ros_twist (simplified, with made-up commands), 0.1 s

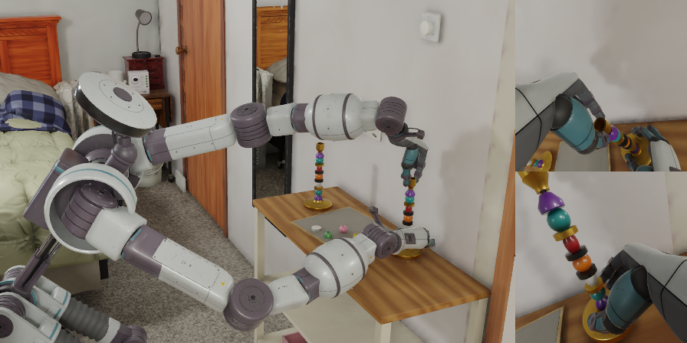R 1047 6 859, 19 80 -56, 98 -15 12, 59, tips 21 18 153, 30 98 155, 6 97 154. L 1040 6 1075, 0 0 -100, -74 -67 0, 11, tips 18 -36 153, 25 -80 155, 9 -55 87. Base. Camera 370 -1829 1787, 10 93 -34, 99 -10 0

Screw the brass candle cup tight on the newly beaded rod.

right_twist: {linear: {x: 0.000, y: 0.000, z: 0.000}, angular: {x: 0.00, y: 0.00, z: 0.00}}
right_gripper: {position: 0.044}
right_thumb: {thumb_x: 0.000, thumb_y: 0.009, thumb_z: -0.002}
right_index: {index_x: 0.000, index_y: 0.000, index_z: 0.000}
right_middle: {middle_x: 0.000, middle_y: 0.000, middle_z: 0.000}
left_twist: {linear: {x: 0.000, y: 0.000, z: 0.000}, angular: {x: 0.00, y: 0.00, z: 0.00}}
left_gripper: {position: 0.000}
left_thumb: {thumb_x: -0.016, thumb_y: -0.012, thumb_z: 0.000}
left_index: {index_x: 0.015, index_y: 0.007, index_z: 0.001}
left_middle: {middle_x: 0.000, middle_y: 0.000, middle_z: 0.000}
cmd_vel: {linear: {x: 0.000, y: 0.000}, angular: {z: 0.00}}
